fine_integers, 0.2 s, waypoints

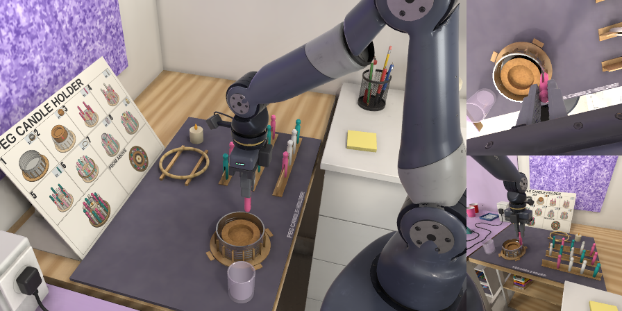R 412 82 929, 0 1 -100, 45 -89 -1, 13. Base. Camera -78 623 1567, 56 -57 -60, -72 -70 -1
41228,8159,92939,-30499,-7236,-77,1296,0,0,0

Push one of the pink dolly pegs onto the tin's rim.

41262,8218,92700,-30576,-7255,-139,954,17,-3,-1
